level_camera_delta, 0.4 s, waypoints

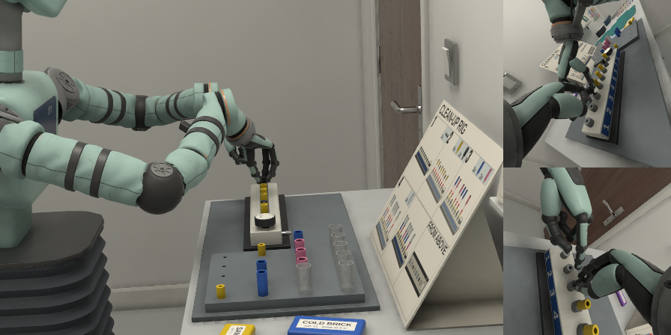R -11 486 1736, 5 100 4, 77 -7 64, 6, tips 13 30 104, 20 49 106, 5 48 105. L -50 485 1807, 17 97 -20, -62 26 74, 0, tips 28 -65 80, 24 -93 102, 5 -34 53. Base. Camera 576, -2 26 97, 100 7 0

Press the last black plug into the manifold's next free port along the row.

R500507500500500500494t501511496i499493498m500496498 L500500500t500499500i500500500m500499500
